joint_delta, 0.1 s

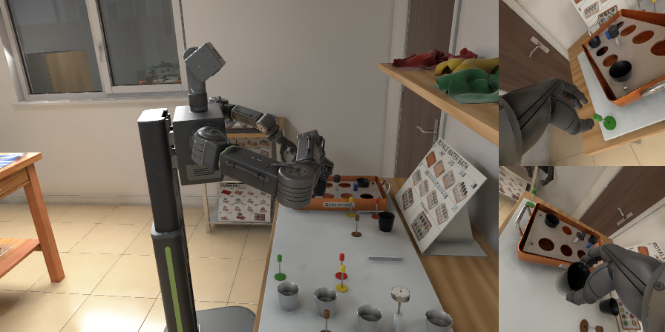R joints 74 51 -76 125 65 -64 31, 457 -90 171, -1 0 -100, 72 69 -1, 48, tips 12 8 105, 21 68 105, 5 68 105, -8 35 47, -18 35 43. L joints 73 82 -86 134 48 -59 57, 432 277 129, -1 0 -100, -99 11 1, 27, tips 13 -20 104, 20 -60 105, 5 -59 105, -8 -34 56, -18 -33 50. Torso joints 751. Base. Camera 61 -1298 709, 11 93 -35, 99 -14 -6

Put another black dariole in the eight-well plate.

R517352491398464469536485t500513499i499494499m500494499r500500500l500499501 L500501500500500501500499t500501500i500500500m500500500r501500500l500500500 B500500500
